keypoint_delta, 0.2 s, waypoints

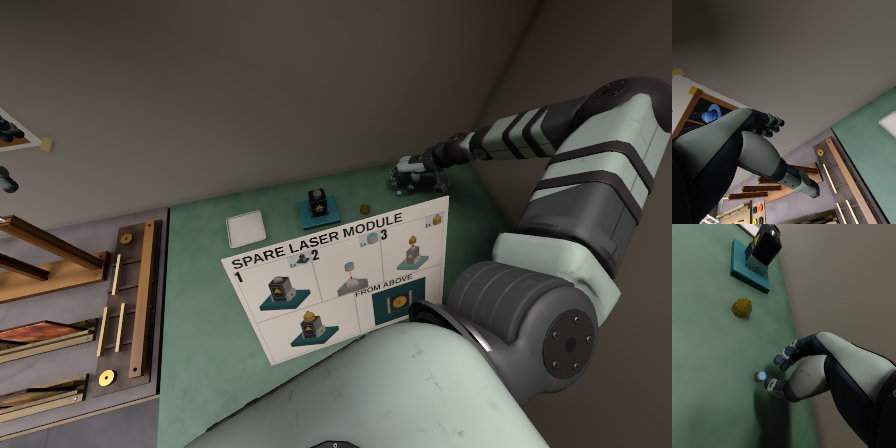R 192 634 491, 0 100 -1, -88 0 48, 21, tips 13 23 104, 20 56 105, 5 56 105, -9 34 55. L -413 259 245, 0 100 0, 48 0 -88, 81, tips 13 10 103, 18 -89 104, 3 -89 105, -11 -90 102. Base. Head -29 60. Camera 685, 0 87 49, 100 0 0

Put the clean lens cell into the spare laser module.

R498519500504500499496500503t500499500i500501500m500500500r500500501 L500500500 B500500500
